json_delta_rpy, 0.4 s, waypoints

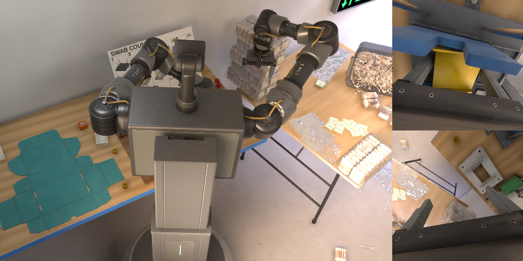R 512 -304 252, 0 0 -100, 0 100 0, 110. L 331 -58 33, 0 0 -100, -87 -50 0, 95. Base. Camera -898 25 1557, 64 -4 -77, 0 -100 5

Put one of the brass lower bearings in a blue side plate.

{"right": {"position": {"x": 0.0, "y": 0.1, "z": 0.0}}, "left": {"position": {"x": 3.7, "y": 4.7, "z": 53.1}, "rotation": {"roll": -0.1, "pitch": -0.1, "yaw": 2.5}}, "base": {"forward": 0.1, "left": 0.0, "turn_left": 0.0}}
